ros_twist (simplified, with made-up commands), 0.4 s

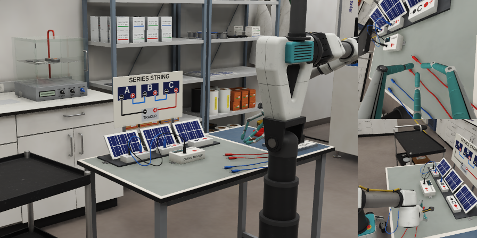R 466 -398 74, 39 59 -71, -39 -59 -71, 22, tips 0 -18 200, 15 9 199, -15 9 199. Base. Camera -960 1460 687, 69 -69 -22, -70 -71 1

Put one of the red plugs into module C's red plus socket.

twist: {linear: {x: 0.031, y: 0.055, z: -0.056}, angular: {x: 0.00, y: 0.00, z: 0.00}}
gripper: {position: 0.022}
thumb: {thumb_x: 0.000, thumb_y: 0.000, thumb_z: 0.000}
index: {index_x: 0.000, index_y: 0.000, index_z: 0.000}
middle: {middle_x: 0.000, middle_y: 0.000, middle_z: 0.000}
cmd_vel: {linear: {x: 0.000, y: 0.000}, angular: {z: 0.000}}
